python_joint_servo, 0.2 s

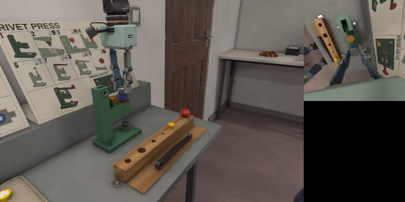R joints -34 59 -48 70 -137 -69 78, 641 89 182, 0 0 -100, 100 -6 0, 33. Torso joints 423. Base. Camera 222 540 375, 52 -77 -38, -83 -55 -1
arm.servo_j([-0.588, 1.027, -0.844, 1.227, -2.389, -1.197, 1.368])
arm.gripper.move(0.033)
torso.move(0.423)
base.move(0.000, 0.000, 0.000)

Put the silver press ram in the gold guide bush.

arm.servo_j([-0.588, 1.028, -0.844, 1.226, -2.389, -1.197, 1.368])
arm.gripper.move(0.048)
